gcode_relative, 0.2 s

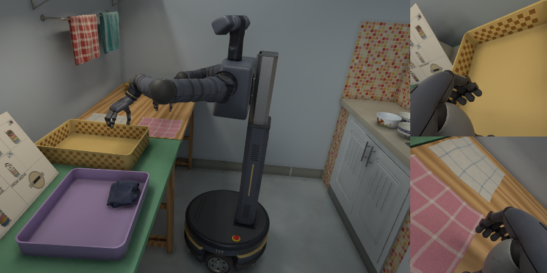R 461 -101 68, 1 0 -100, 97 24 1, 64, tips 15 7 125, 21 86 125, 4 86 125, -12 87 122, -28 89 109. L 516 328 138, 1 1 -100, -75 -66 -2, 64, tips 15 -7 124, 21 -86 126, 4 -86 125, -13 -87 121, -28 -88 109. Base. Camera -124 1442 679, 18 -88 -43, -97 -23 5

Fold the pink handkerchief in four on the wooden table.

T1 G91 G1 X0.0 Y2.1 Z-3.5
T2 G91 G1 X-15.4 Y-43.0 Z0.1 A0.0 B0.3 C-7.7 S64.0
